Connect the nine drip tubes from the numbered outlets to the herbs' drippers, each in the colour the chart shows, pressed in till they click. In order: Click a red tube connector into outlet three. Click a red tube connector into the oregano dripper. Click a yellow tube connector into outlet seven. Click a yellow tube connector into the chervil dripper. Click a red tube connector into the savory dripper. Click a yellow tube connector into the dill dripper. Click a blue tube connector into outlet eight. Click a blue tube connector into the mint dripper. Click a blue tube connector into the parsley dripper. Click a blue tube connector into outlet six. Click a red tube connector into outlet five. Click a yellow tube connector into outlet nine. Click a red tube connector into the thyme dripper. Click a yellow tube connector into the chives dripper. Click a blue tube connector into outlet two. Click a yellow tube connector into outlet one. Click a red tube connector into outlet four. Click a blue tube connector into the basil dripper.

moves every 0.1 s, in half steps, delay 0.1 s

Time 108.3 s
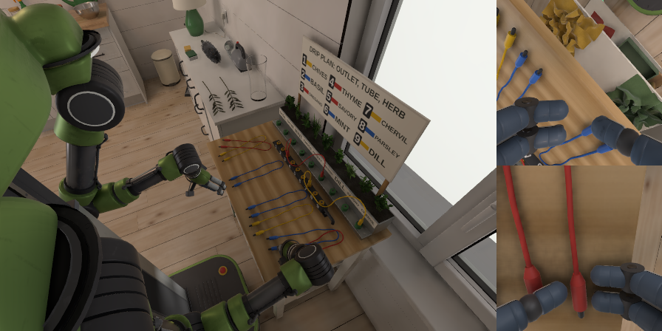C550 R519713311494600497547500412018t500482629i512517631m488517631e455662257 L457692378549587498423544546019t500518629i512483631m488483631e364645339

R501506497
R501508497
hold
Rt500500501
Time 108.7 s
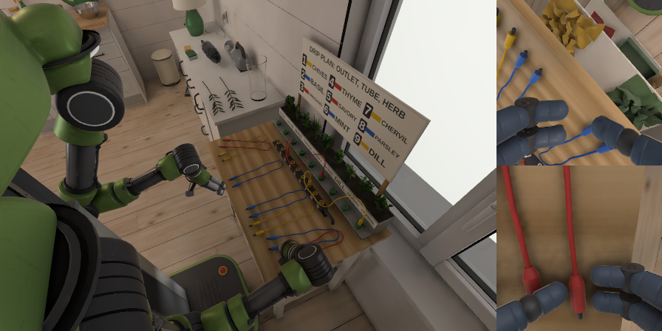C550 R519713311494600497547500412018t500482629i512517631m488517631e455662257 L457692378549587498423544546019t500518629i512483631m488483631e364645339

R501508497t500504501i500495500m500495500
hold
Rt500504501i500495500m500495500
Rt500504501i500495500m500495500
